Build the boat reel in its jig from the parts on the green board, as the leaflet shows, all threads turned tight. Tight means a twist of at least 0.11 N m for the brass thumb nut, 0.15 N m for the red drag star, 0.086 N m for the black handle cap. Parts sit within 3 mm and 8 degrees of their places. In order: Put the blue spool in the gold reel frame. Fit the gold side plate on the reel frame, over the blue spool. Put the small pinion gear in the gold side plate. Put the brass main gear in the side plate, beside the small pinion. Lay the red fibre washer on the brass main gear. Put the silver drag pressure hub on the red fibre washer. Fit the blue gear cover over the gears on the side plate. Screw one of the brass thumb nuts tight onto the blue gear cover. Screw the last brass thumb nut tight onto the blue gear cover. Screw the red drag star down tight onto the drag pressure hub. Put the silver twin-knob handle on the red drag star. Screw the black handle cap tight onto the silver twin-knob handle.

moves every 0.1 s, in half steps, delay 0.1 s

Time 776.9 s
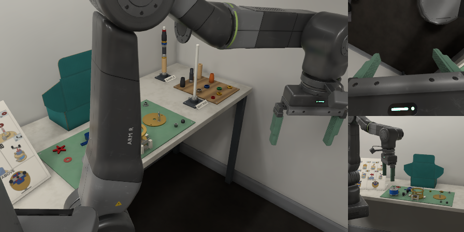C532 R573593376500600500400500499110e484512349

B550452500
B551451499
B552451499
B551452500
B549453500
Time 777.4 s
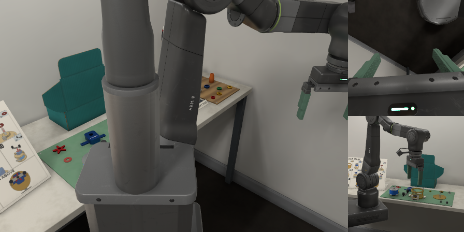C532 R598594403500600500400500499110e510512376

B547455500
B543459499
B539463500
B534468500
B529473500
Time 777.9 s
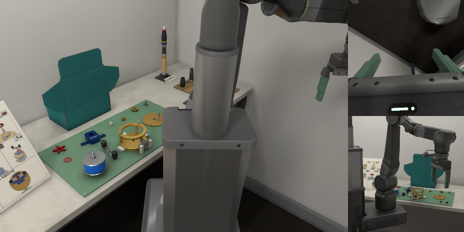C532 R620594427500600500400500499110e532512400

B523478499
B517484500
B510491500
hold
hold
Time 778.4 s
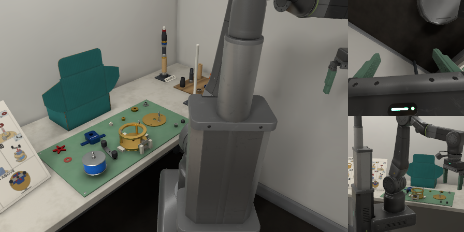C532 R629594437500600500400500499110e543512412

hold
hold
hold
hold
hold
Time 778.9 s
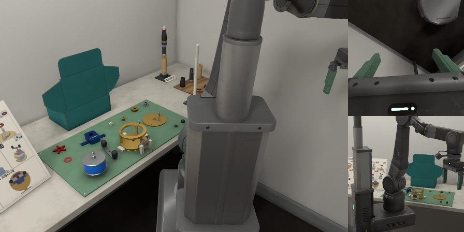C532 R629594436500600500400500499110e543512412

R478502499
R456508501
R427512501
R405516501
R393518501500498498500
R391520501
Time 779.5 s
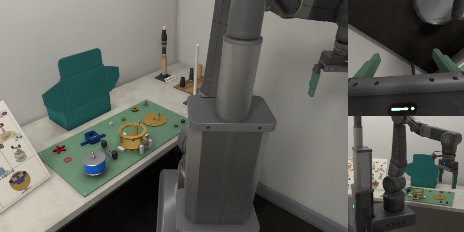C532 R615596436500600500400500499110e532510407

R393520501
R395520501500498502500
R395520501
R395522501
R393522501
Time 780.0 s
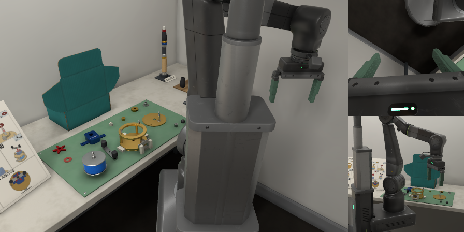C532 R587602436501600500400501498110e512510393

R393522501
R409518501
R449510502
R486502502500498502500
hold
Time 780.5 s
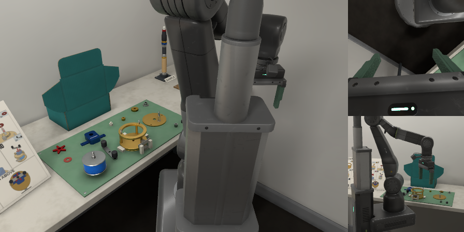C532 R564607436501600500400501498110e505515374

hold
hold
R494504519
R483508540
R470512565
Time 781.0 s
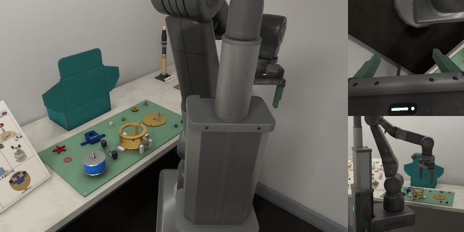C532 R563607438500600500400500497110e506514374

R456516581
R443518588
R434520583502498500500
R426520576
R421520569
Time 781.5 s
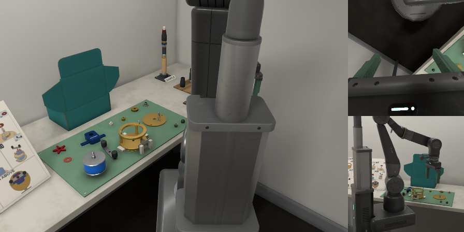C532 R551611457501600500400501496110e518511382

R416520562
R411520556
R406520545
R403520539
R400520530502498502500
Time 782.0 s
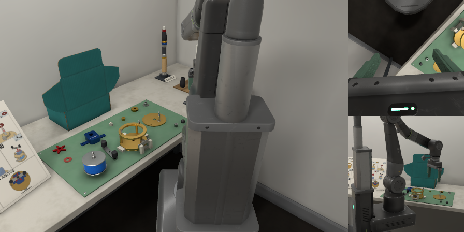C532 R528617473501600500400501496110e523510394

R396522524
R396522514
R397522506
R398522498500498502500
R396524491
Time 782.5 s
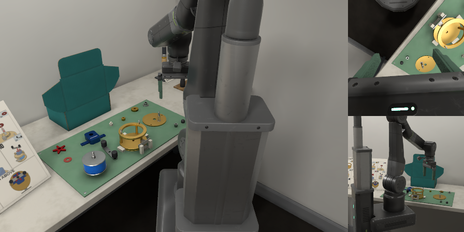C532 R501623478501600500400501495110e520510406

R397524486
R400524480
R403524472
R404524464
R407526456500498502500
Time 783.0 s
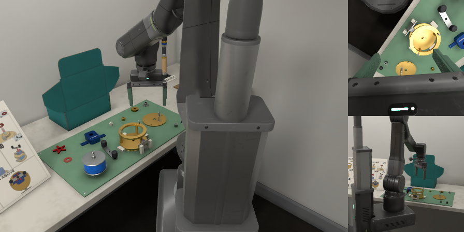C532 R474629474501600500400501494110e511511413

R409526453
R414528447
R416528444
R421530438
R425534435
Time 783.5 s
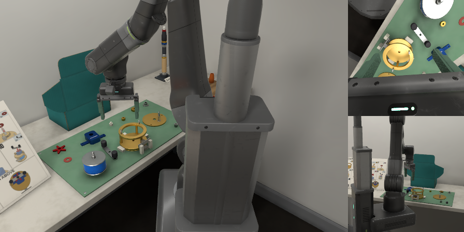C532 R450636461501600500400501494110e498513415

R430536429
R436538428500498502500
R447542435
R460546445
R476540467
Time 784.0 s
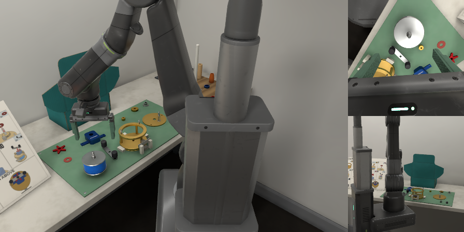C532 R432647443500600501400500493110e484517412

R492530485
R500514498
R502504500
hold
hold
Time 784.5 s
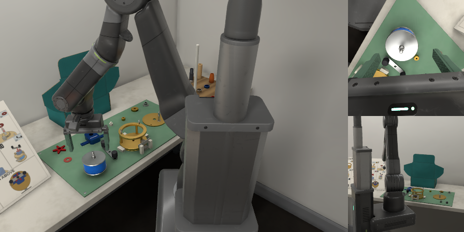C532 R429653438500600500400500493110e477520411

R508502499500500500460
R512508497500500500460
R515516496500500500460
R510522497500500500460
R508520499500500500460
R504512500500500500474
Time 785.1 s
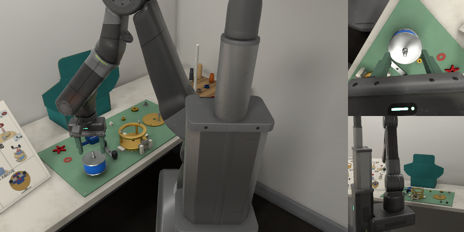C532 R431656438500600500400500493064e475521411

hold
hold
R502500500500500500470
hold
hold
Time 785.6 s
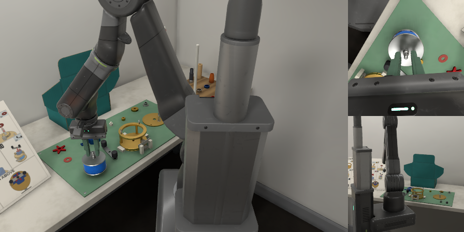C532 R432658438500600500400500493009e474521412

hold
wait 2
R502482500
R504464502
R512448518
R524440535
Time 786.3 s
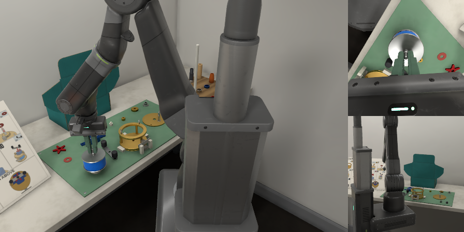C532 R432654438500600500400500493008e477520411

R538438553
R548442566
R552448573
R553454575500500500500
R555460577
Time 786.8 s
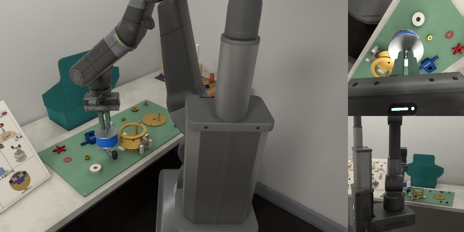C532 R443639454500600500400500493008e492514414

R555464579
R555472579
R553480577
R547496564
R534512548
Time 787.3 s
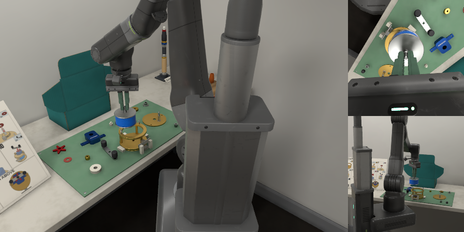C532 R457632474500600500400500493008e500513418

R521522529
R509522511
R502512500
hold
R502498498
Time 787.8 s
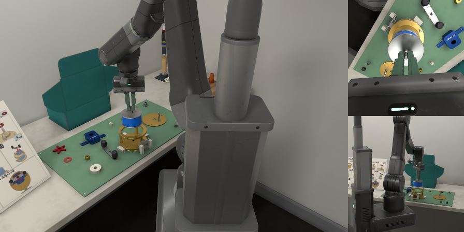C532 R460637480500600500400500493008e498515424

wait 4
R502496498
hold
hold
hold
R502504498
R500512496
R500522496
R500528498
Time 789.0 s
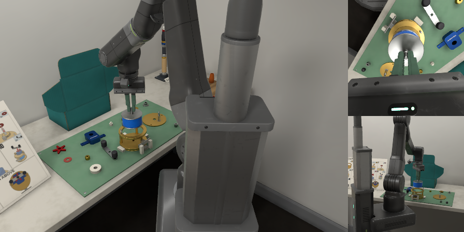C532 R460638479500600500400500493008e497515424

R502532498
R502534498
R502534498
R502534498
R502530500
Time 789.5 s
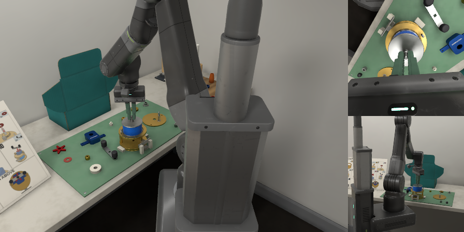C532 R460648479500600500400500493008e492517429

R502526500
R502518498
R502512498
hold
hold
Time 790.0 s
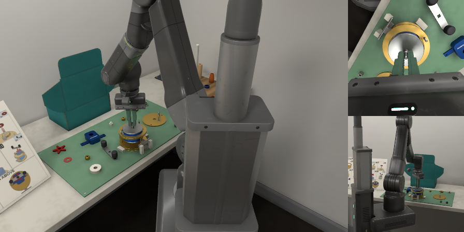C532 R460654479500600500400500493008e487520433

hold
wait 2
R500500498
R500504498
R502506498
R502506500
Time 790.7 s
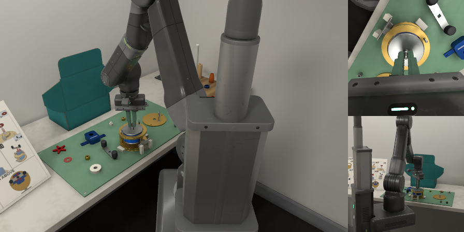C532 R460656479500600500400500493008e487521433

R502508500
R502510498
R502506498
hold
hold
